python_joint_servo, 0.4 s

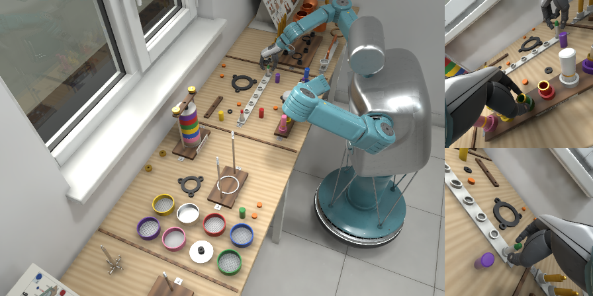R joints 136 74 -114 124 67 -64 55, 552 -322 55, -1 0 -100, 100 1 -1, 17, tips 15 24 124, 15 70 125, 6 43 74. L joints 138 7 -107 129 65 -69 124, 427 -56 50, -3 -16 -99, -98 18 0, 12, tips 15 -28 124, 15 -65 125, 6 -45 63. Torso joints 109. Base. Camera 467 1139 1177, 15 -63 -76, -98 -17 -5
right.servo_j([2.367, 1.298, -1.989, 2.158, 1.170, -1.113, 0.960])
right.gripper.move(0.017)
right.move_thumb(0.015, 0.024, 0.124)
right.move_index(0.015, 0.070, 0.125)
right.move_middle(0.006, 0.043, 0.074)
left.servo_j([2.408, 0.125, -1.871, 2.254, 1.127, -1.210, 2.162])
left.gripper.move(0.012)
left.move_thumb(0.015, -0.028, 0.124)
left.move_index(0.015, -0.065, 0.125)
left.move_middle(0.006, -0.045, 0.063)
torso.move(0.109)
base.move(0.000, 0.000, 0.000)

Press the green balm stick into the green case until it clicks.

right.servo_j([2.351, 1.299, -1.994, 2.159, 1.150, -1.099, 0.969])
right.gripper.move(0.009)
right.move_thumb(0.015, 0.029, 0.124)
right.move_index(0.015, 0.062, 0.125)
left.servo_j([2.408, 0.125, -1.872, 2.253, 1.126, -1.210, 2.162])
left.gripper.move(0.024)
left.move_thumb(0.015, -0.020, 0.124)
left.move_index(0.015, -0.073, 0.125)
left.move_middle(0.006, -0.043, 0.069)
